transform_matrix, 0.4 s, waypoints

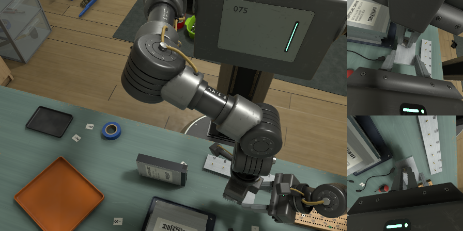R 482 33 120, 0 0 -100, -97 24 0, 13. L 478 72 103, -5 -76 -64, -100 7 -1, 49. Base. Camera 798 -37 905, -53 -16 -83, -28 96 -1
right matrix: -0.238 -0.971 -0.001 0.482 -0.971 0.238 -0.003 0.033 0.003 0.001 -1.000 0.120; gripper: 0.013
left matrix: -0.047 -0.998 -0.048 0.478 -0.641 0.067 -0.765 0.072 0.766 -0.005 -0.643 0.103; gripper: 0.049
base: 0.000 0.000 0.000

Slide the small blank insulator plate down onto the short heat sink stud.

right matrix: -0.238 -0.971 -0.001 0.482 -0.971 0.238 -0.002 0.033 0.003 0.001 -1.000 0.110; gripper: 0.012
left matrix: -0.047 -0.998 -0.048 0.477 -0.640 0.067 -0.765 0.072 0.767 -0.005 -0.642 0.104; gripper: 0.040
base: 0.000 0.000 0.001
